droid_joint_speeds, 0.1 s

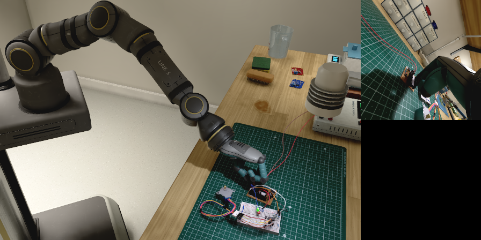R joints 29 62 -37 70 -26 -6 50, 461 -549 28, 8 -45 -89, 54 -73 42, 0, tips 18 37 68, 14 40 105, 5 37 63. Torso joints 515. Camera 117 -951 559, 31 76 -58, 93 -38 0

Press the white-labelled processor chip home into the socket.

[-0.37, 0.34, -0.62, 0.18, 0.52, -0.34, 0.22, 1.00, 0.000, 0.000, 0.000, 0.000, 0.000, 0.000, 0.000, 0.000, 0.000, 0.000]
